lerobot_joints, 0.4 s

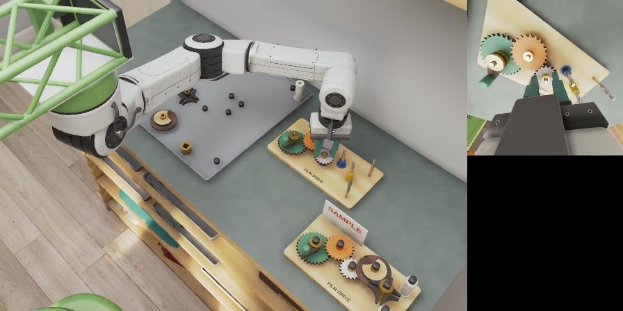R joints -17 72 83 82 -72 -94 -105, 805 -235 883, 0 0 -100, 67 -74 0, 29. Torso joints 406. Base. Camera 87 -632 1916, 42 43 -80, 70 -71 -2
{"j1.pos": -17.4, "j2.pos": 72.3, "j3.pos": 83.3, "j4.pos": 81.6, "j5.pos": -71.7, "j6.pos": -93.8, "j7.pos": -104.9, "grip.pos": 31, "t1.pos": 405.5, "forward.pos": 0.0, "left.pos": 0.0, "turn_left.pos": 0.0}

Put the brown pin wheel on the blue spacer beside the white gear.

{"j1.pos": -25.8, "j2.pos": 74.9, "j3.pos": 82.3, "j4.pos": 93.0, "j5.pos": -75.3, "j6.pos": -98.2, "j7.pos": -102.0, "grip.pos": 31, "t1.pos": 405.1, "forward.pos": 0.1, "left.pos": 0.0, "turn_left.pos": 0.0}
